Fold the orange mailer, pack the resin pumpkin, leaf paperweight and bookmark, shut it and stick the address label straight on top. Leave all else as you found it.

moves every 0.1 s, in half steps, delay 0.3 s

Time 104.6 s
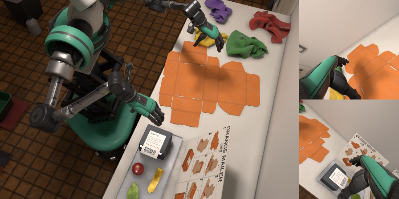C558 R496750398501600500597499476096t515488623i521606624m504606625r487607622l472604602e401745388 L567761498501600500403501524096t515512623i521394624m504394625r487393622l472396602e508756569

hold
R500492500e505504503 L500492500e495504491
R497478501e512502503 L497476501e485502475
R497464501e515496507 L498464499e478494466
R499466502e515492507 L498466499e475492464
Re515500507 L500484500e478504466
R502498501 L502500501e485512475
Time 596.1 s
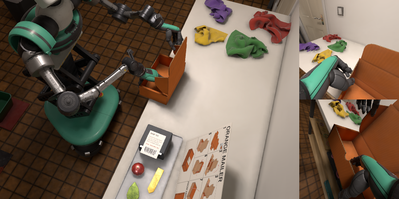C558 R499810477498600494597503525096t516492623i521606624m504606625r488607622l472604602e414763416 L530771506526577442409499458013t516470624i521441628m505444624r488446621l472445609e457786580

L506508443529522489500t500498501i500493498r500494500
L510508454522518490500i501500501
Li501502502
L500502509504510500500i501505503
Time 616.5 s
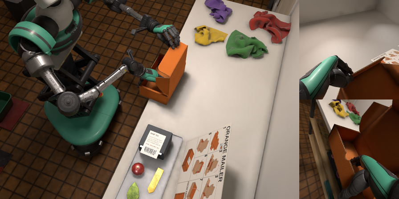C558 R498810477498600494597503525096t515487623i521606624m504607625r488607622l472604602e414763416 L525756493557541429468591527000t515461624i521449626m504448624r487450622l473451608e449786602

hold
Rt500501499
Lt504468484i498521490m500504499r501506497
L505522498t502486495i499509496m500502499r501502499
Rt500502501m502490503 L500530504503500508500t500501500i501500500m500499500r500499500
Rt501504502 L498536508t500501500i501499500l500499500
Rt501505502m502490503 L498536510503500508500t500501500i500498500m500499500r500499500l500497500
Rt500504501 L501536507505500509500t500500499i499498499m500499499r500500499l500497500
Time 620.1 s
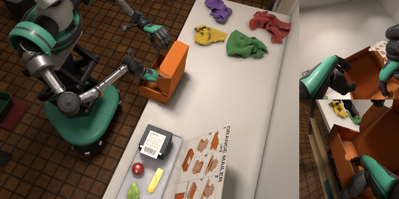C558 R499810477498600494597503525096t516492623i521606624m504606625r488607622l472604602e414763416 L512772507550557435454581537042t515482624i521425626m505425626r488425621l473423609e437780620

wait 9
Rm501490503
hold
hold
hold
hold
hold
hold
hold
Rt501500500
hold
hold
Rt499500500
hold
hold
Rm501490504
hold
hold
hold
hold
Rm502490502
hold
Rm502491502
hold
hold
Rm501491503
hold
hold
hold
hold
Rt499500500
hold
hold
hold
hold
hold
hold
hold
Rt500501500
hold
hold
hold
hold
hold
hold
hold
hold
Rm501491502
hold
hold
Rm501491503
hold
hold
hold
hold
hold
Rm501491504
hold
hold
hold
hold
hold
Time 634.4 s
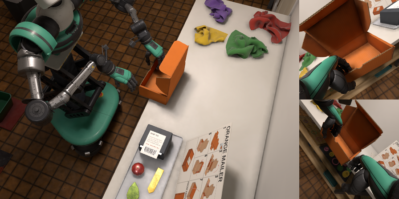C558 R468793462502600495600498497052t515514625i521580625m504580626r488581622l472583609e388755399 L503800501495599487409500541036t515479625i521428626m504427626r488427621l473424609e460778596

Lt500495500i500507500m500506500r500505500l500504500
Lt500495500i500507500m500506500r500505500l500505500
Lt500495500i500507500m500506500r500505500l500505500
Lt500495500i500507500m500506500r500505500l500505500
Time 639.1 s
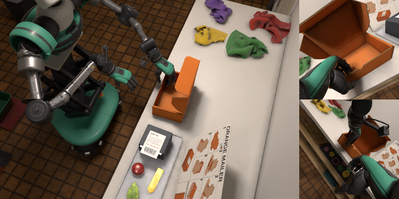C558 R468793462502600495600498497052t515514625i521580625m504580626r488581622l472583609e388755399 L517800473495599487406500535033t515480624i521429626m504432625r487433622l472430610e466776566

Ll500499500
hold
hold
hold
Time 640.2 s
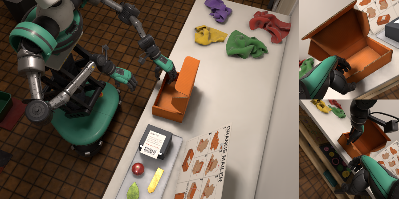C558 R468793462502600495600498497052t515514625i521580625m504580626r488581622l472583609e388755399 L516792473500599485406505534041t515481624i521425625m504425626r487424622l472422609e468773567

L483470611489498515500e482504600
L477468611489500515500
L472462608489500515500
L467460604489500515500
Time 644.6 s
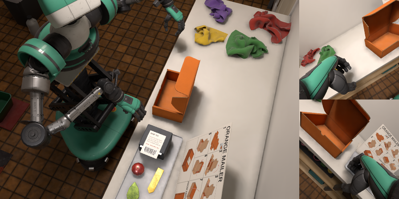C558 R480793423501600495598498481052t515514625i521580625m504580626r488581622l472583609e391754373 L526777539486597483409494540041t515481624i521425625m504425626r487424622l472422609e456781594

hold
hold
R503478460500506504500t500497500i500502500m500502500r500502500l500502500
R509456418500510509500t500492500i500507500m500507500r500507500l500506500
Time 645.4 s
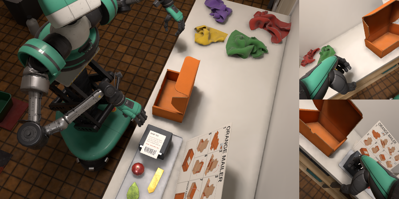C558 R481787413497600495597501477061t515509625i521585625m504585626r488585622l472588609e390751372 L526777540486597483409494540041t515481624i521425625m504425626r487424622l472422609e456781594

R546482396500510504500
R549490395498510504500
R545502393498508499500e523496502
R535516397497506496500e511498501
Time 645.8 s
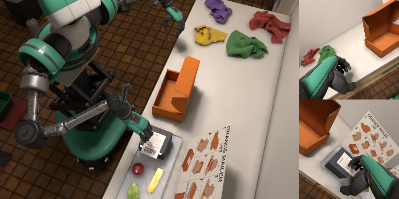C558 R488781392492600496595506469066t515506625i521587625m504587626r488588622l472590609e390748372 L526777539486597483409494540041t515481624i521425625m504425626r487424622l472422609e456781594

R503536409497504492500e475502497
R468554428499502488500e438504495
R448570456499500488500e422502497
R449574483500500491500
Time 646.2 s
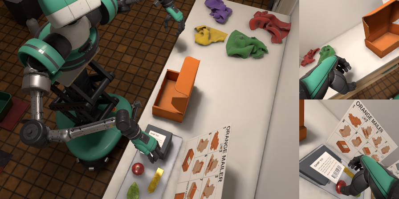C558 R497782370492600496593506464066t515506625i521587625m504587626r488588622l472590609e395747372 L526777539486597483409494540041t515481624i521425625m504425626r487424622l472422609e456781594

R469552501
R488520503499500497500
hold
R500500500
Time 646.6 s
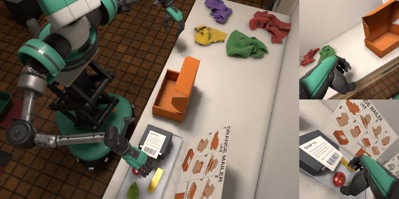C558 R488796362498600496593500464066t515506625i521587625m504587626r488588622l472590609e382748372 L526777539486597483409494540041t515481624i521425625m504425626r487424622l472422609e456781594

R500504500
R501526503
R499548506
R499560506
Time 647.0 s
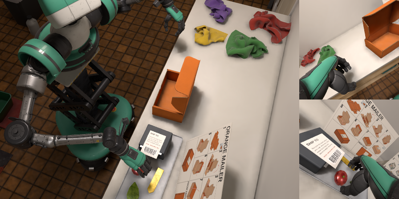C558 R487797363499600495593499464066t515506625i521587625m504587626r488588622l472590609e380748372 L526777539486597483409494540041t515481624i521425625m504425626r487424622l472422609e456781594

R499554502
R499534502
R500512500
hold
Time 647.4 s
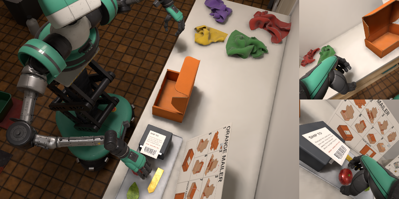C558 R487806364499600495593499464066t515506625i521587625m504587626r488588622l472590609e380750372 L526777539486597483409494540041t515481624i521425625m504425626r487424622l472422609e456781594

hold
Rt500504500i500495500m500495500r500496500l500496500
hold
Rt500504500i500495500m500495500r500496500l500496500
Rt500504500i500495500m500495500r500495500l500496500
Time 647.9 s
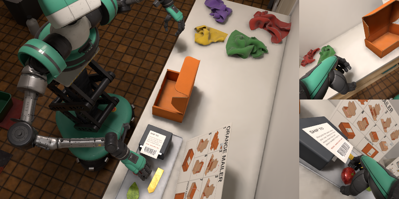C558 R487809364499600495593499464066t515506625i521587625m504587626r488588622l472589609e380752372 L526777539486597483409494540041t515481624i521425625m504425626r487424622l472422609e456781594

Rt500499500i500495500m500494500r500495500l500495500
Ri500495500m500494500r500495500
Ri500495500m500494500r500495500l500496500
Ri500495500m500500499r500495500l500496500
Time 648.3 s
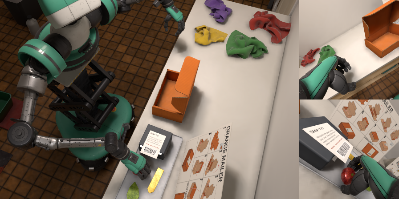C558 R487809364499600495593499464057t515509625i521580625m504580626r488582622l472583609e380752372 L526777539486597483409494540041t515481624i521425625m504425626r487424622l472422609e456781594

Ri500498500r500495500l500496500
Rt500507500m500498499r500495500l500495500
Rt500513499i500496499m500495499
Rt501516499i500493499m500494500
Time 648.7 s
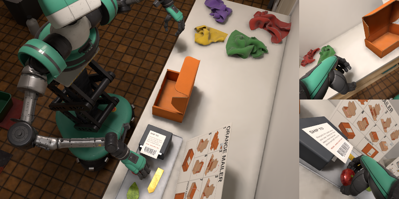C558 R487809364499600495593499464055t515507625i521575625m504577625r488575622l472577609e380752372 L526777539486597483409494540041t515481624i521425625m504425626r487424622l472422609e456781594

hold
Rt501516499i500491499m500493499r500498500l500498500
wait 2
R500492500
R500482500
R500458500
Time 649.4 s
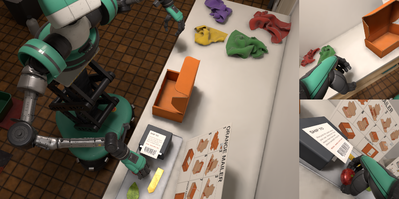C558 R487809364499600495593499464051t515509625i521575626m504576626r488570622l472572609e380751372 L526777539486597483409494540041t515481624i521425625m504425626r487424622l472422609e456781594

R503438499
R518426489501498503500
R536424479504494506500
R551418480507492510500
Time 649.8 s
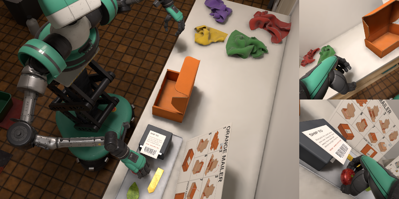C558 R487805364499600495593499464051t516509625i521575626m504576626r488569622l472571609e380751372 L526777539486597483409493540041t515481624i521425625m504425626r487424622l472422609e456781594

R554414494508490511500e574484502
R532424535507490508500
R502440576505492504500
R481462603501494503500
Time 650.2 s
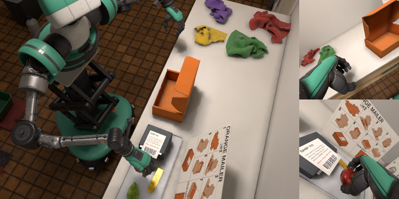C558 R493790360496600497594503467051t516509625i521575626m504576626r488569622l472571609e388749372 L526777539486597483409494540041t515481624i521425625m504425626r487424622l472422609e456781594

R474476609500496500500
R473490611501498498500
R475496614
R479500616499500497500
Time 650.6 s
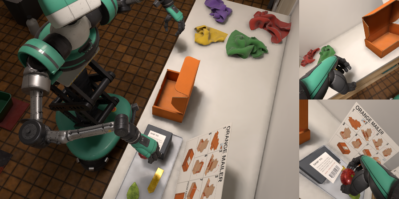C558 R496777373492600500596508473051t516509625i521575626m504576626r488569622l472571609e394746372 L526777539486597483409493540041t515481624i521425625m504425626r487424622l472422609e456781594

R483504618498500495500
R490506617498500495500e534510507
R497508616498500495500e550510510
R506508615499500493500
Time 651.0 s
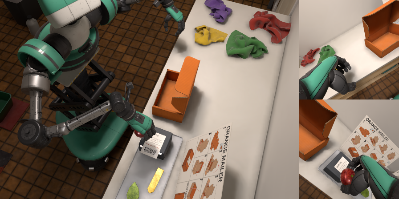C558 R491776396493600500596506474051t516509625i521575626m504576626r488569622l472571609e394747372 L526777539486597483409493540041t515481624i521425625m504425626r487424622l472422609e456781594

R510512615499502493500
R519510615497502492500
R527512612495502491500
R535514609495502491500
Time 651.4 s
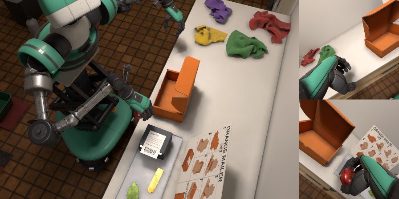C558 R490778420498600498596501474051t516509625i521575626m504576626r488569622l472571609e403750374 L526777539486597483409493540041t515481624i521425625m504425626r487424622l472422609e456781594

R544514604495502491500e595512566
R552514601496504489500e590506573
R561514597496504489500e583504578
R568514591494502489500e576504584
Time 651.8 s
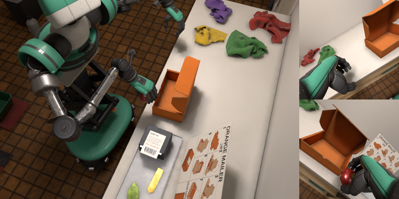C558 R496781443504600496596495472051t516509625i521575626m504576626r488569622l472571609e422755384 L526777539486597483409494540041t515481624i521425625m504425626r487424622l472422609e456781594

R577514582494502489500e565500583
R580522561498502495500e549500574
R581532540502502501500e536500561
R574544517503502508500
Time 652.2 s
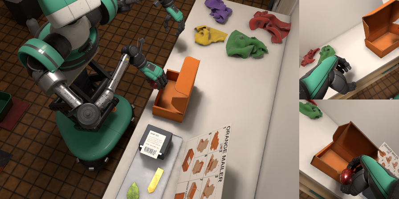C558 R508784463510599492595488470051t516509625i521575626m504576626r488569622l472571609e440756400 L526777539486597483409494540041t515481624i521425625m504425626r487424622l472422609e456781594

R563552503506500511500
R549560499507500514500
R536564499506500511500
R522556499505500509500
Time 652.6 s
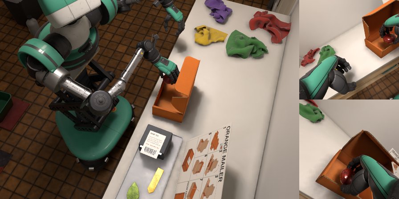C558 R524790472509599491594488468051t516509625i521575626m504576626r488569622l472571609e448756414 L526777540486597483409493540041t515481624i521425625m504425626r487424622l472422609e456781594

R511548496
R504542495503500504500e498510504
R502536496e500500500
R501520498e503494499
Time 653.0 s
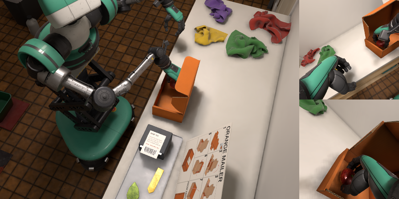C558 R532802473501600494595498468051t516509625i521575626m504576626r488569622l472571609e450759420 L526777540486597483409494540041t515481624i521425625m504425626r487424622l472422609e456781594

R500508500
R500500500
hold
hold
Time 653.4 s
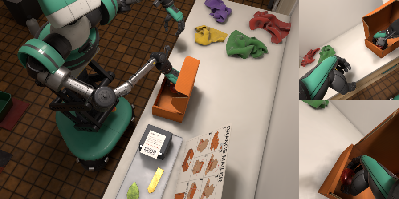C558 R533810472499600495595500468051t516509625i521575626m504576626r488569622l472571609e450760421 L526777539486597483409494540041t515481624i521425625m504425626r487424622l472422609e456781594

hold
Rt500508499i499496499m500496499
Rt499500500i500499500m500499500
Rt500499500i500501500m500501500r500501500l500501500
Rt500499500i500502500m500502500r500502500l500502500
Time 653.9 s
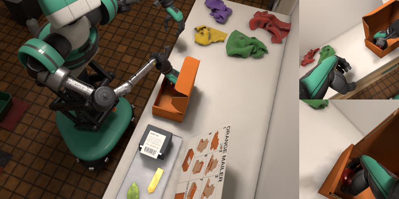C558 R533810472499600496595500468051t516509625i521575626m504576626r488569622l472571609e450760420 L526777539486597483409494540041t515481624i521425625m504425626r487424622l472422609e456781594

Rt500499500i500503500m500503500r500503500l500503500
Rt500498500i500503500m500503500r500504500l500504500
Rt500493500i500511500m500511500r500512500l500513500
Rt500496500r500517500l501514500
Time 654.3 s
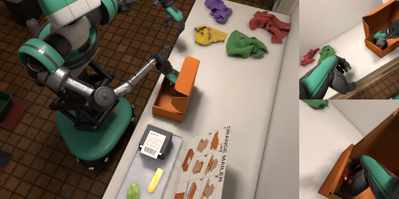C558 R533810472499600496595500468055t515507624i521577626m504577626r488570622l472572609e450760420 L526777539486597483409494540041t515481624i521425625m504425626r487424622l472422609e456781594

Rt500499500
Rt500503500
Rl500502499
hold
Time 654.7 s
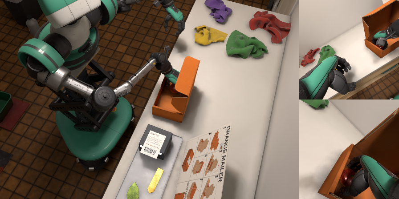C558 R533810472499600496595500468069t515502625i521586626m504587626r488582622l472585610e450760420 L526777539486597483409494540041t515481624i521425625m504425626r487424622l472422609e456781594

hold
Rl500500501
R498486499
R497460501499500497500l500501500
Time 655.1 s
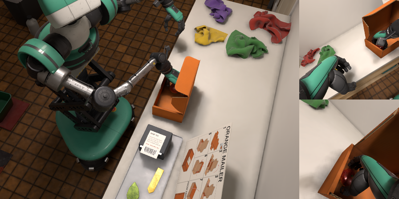C558 R533810472499600496595500468069t515505625i521588626m504589626r488589622l473589609e450760420 L526777539486597483409494540041t515481624i521425625m504425626r487424622l472422609e456781594

R489434499497500492500l500501500
R475418497495500487500
R455416497494500484500
R436424501494500484500e489478457
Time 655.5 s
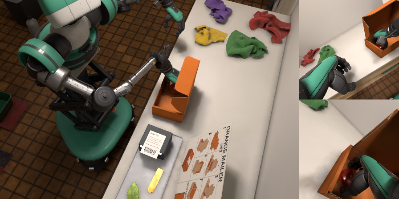C558 R532806472500600495595499468069t515505625i521588626m504589626r488589622l473589609e450759420 L526777539486597483409493540041t515481624i521425625m504425626r487424622l472422609e456781594

R423440491495500487500
R419460471501498494500
R423474448504496500500
R423484433508494506500
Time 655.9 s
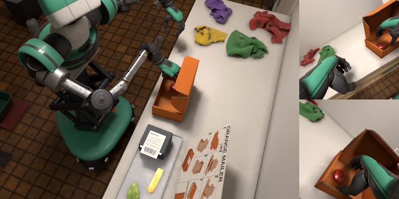C558 R525790472511599492594487469068t515506625i521588626m504589626r488589622l472590609e448755413 L526777539486597483409493540041t515481624i521425625m504425626r487424622l472422609e456781594

R426486426508492511500e429498416
R431484421510492511500e419492418
R448486436507494508500e430492437
R472492465
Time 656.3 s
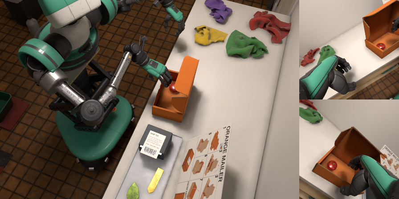C558 R509783463514599494594485471068t515505625i521588626m504589626r488589622l472591609e439755399 L526777540486597483409494540041t515481624i521425625m504425626r487424622l472422609e456781594

hold
R502502501501500503500
hold
hold
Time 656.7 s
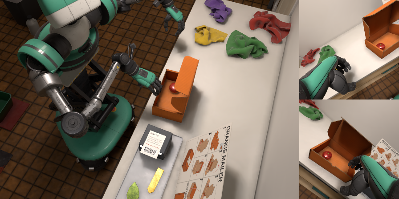C558 R498781451510600500596491474068t515505625i521588626m504589626r488589622l472591609e426754386 L526777539486597483409494540041t515481624i521425625m504425626r487424622l472422609e456781594

R498498499i500501500m500499500
Rt499496500i498505500m500487496r500493499l500499500
Rt499490500i496511500m501465480r500471490l502481502
Rt500485499i495514499m502460462r502454466l506456490
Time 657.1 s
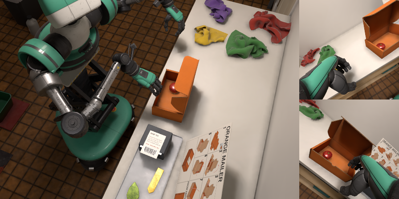C558 R498781451508600500596492474068t515505625i521588626m504589626r488589622l472591609e426754386 L526777540486597483409493540041t515481624i521425625m504425626r487424622l472422609e456781594

Rt501487498i496511498m502472459r502462452l507451464
Rr502482461l504471452
Rt500497499l501494464
Rm500499494r500500496l499503487
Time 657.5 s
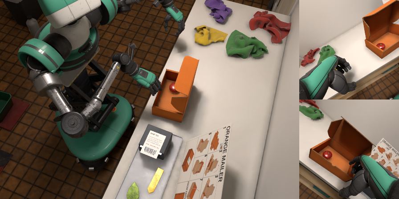C558 R498781451508600500596492474067t514495625i517600625m505554605r488557609l475567610e426754386 L526777539486597483409494540041t515481624i521425625m504425626r487424622l472422609e456781594

Rr500500498l500501497
Rm500500497r500500498l500500498
R499500497t500506501i500499500r500500496
R484494468504498502500t500513502i500494502
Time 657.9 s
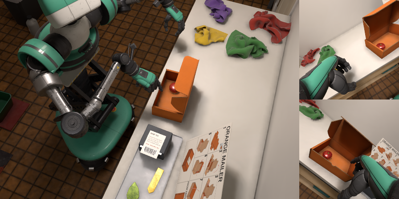C558 R498781451508600500596492474072t515488623i515605624m506543577r490540570l479539562e426754386 L526777539486597483409494540041t515481624i521425625m504425626r487424622l472422609e456781594

R468484432508494506500t500509501i500489501
R463476403514492509500t500507500i500492501
R472476394516490508500t500505500i500496500
R488478393516490508500i500496500e401472461
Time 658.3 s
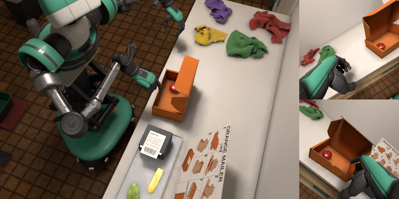C558 R497781449508600501596493474065t515494624i515603624m506543575r490540567l478539560e424754385 L526777540486597483409493540041t515481624i521425625m504425626r487424622l472422609e456781594

R501480393515492507500t500505500i500495500m500500499r500501499
R515482392515494505500t500501500i499500500m500500499
R522488391515494505500t500502500i500499500
R528496392514494502500t500499500i500499500m500500501
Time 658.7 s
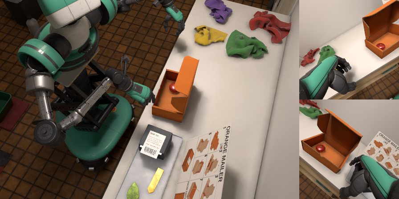C558 R491776429502599511598500480052t515502624i515594626m506543575r490540567l478539560e403750374 L526777539486597483409494540041t515481624i521425625m504425626r487424622l472422609e456781594

R530502393513496500500
R526510393512498499500
R520514395512498499500
R513522396512498499500
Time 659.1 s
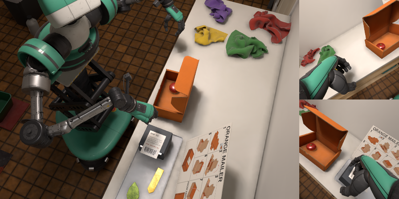C558 R495774408498598522599505485048t515504624i515591626m506543574r490541566l478539560e394747372 L526777539486597483409494540041t515481624i521425625m504425626r487424622l472422609e456781594

R507526395510500498500
R496534395508500497500
R488536397507500494500e494504499
R478540401507502494500
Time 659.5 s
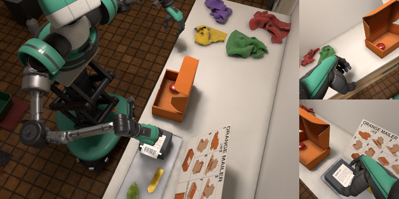C558 R499776386498595530599506488049t515503624i515591626m506543575r490541566l478539560e394749372 L526777539486597483409494540041t515481624i521425625m504425626r487424622l472422609e456781594

R470542404507502494500
R463544408506502496500
R460544411504502495500
R455546413504502495500
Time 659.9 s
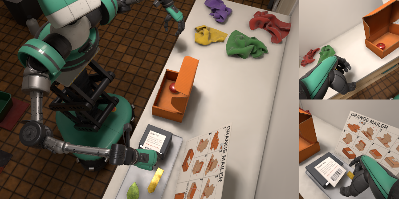C558 R498783365501593536599503488049t515503624i515591626m506543575r490541566l478539560e393750372 L526777539486597483409493540041t515481624i521425625m504425626r487424622l472422609e456781594

R450548417504502495500
R456558433504502497500
R467568452
R483554475
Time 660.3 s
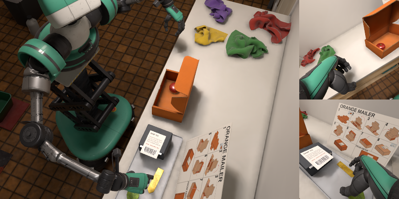C558 R490793346505592540599501487049t515503624i515591626m506543575r490541566l478539560e393753373 L526777539486597483409494540041t515481624i521425625m504425626r487424622l472422609e456781594

R493524490500500500500
hold
hold
hold
